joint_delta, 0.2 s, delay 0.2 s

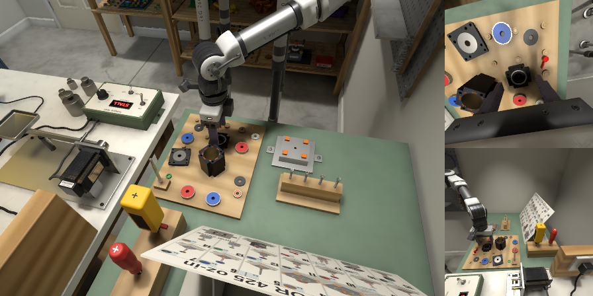R joints -69 102 102 124 87 74 34, 634 64 60, 0 1 -100, -100 -4 0, 66. Torso joints 637. Base. Camera 1103 255 612, -58 -23 -78, -29 96 -7

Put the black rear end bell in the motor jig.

R508483530494530485494500 B500500500
